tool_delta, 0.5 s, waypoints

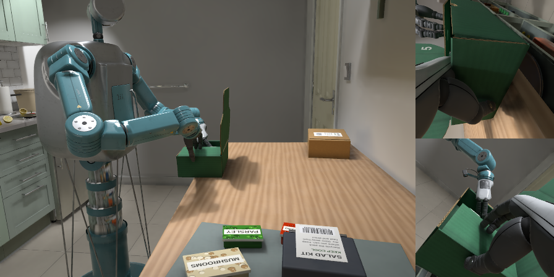R -56 289 1111, 8 93 37, 20 -38 91, 56, tips 15 11 125, 21 83 126, 4 82 126. L 17 355 1327, 63 77 -9, 7 7 100, 3, tips 16 -41 122, 23 -58 124, 5 -60 124. Base. Camera 1230, -1 21 98, 100 4 0

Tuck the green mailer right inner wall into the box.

R495498508504501499499t500500500i500499500m500500500 L505501505499498501497t506468481i497520491m500513493 B500500500
